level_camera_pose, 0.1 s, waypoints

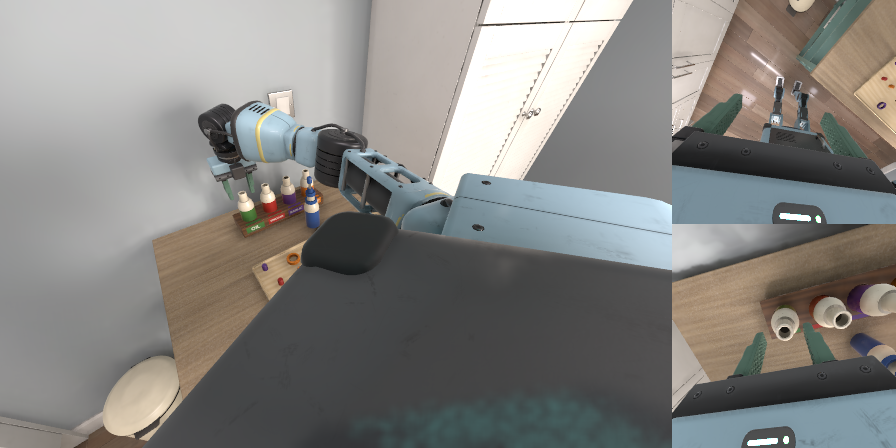R -285 396 586, -8 99 12, 81 -1 58, 52. L -317 146 -53, 0 100 0, 50 0 87, 110. Base. Head -60 42. Camera 1420, 0 67 74, 100 0 0
R429599397492599512581499558052 L421536237500600500550500587110 B500500500 E500500

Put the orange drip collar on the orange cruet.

R436600390492599511581500558052 E501500
